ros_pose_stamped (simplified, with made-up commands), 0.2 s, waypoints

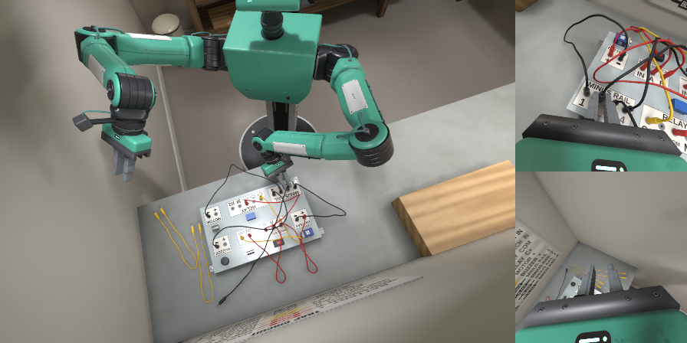R 673 -254 479, 65 -27 -71, -39 -92 0, 22. L 490 127 69, 50 48 -72, 70 -71 1, 11. Base. Camera 828 176 1033, -36 -17 -92, -21 97 -10
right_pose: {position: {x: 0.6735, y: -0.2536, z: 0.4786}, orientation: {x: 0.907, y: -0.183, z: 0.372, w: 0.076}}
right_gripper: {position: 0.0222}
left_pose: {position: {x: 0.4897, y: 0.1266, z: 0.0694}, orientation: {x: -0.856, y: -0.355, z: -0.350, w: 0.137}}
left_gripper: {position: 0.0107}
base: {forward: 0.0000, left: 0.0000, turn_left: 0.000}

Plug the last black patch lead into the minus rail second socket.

right_pose: {position: {x: 0.6735, y: -0.2535, z: 0.4785}, orientation: {x: 0.907, y: -0.183, z: 0.373, w: 0.076}}
left_pose: {position: {x: 0.4895, y: 0.1266, z: 0.0611}, orientation: {x: -0.856, y: -0.355, z: -0.349, w: 0.137}}
left_gripper: {position: 0.0003}
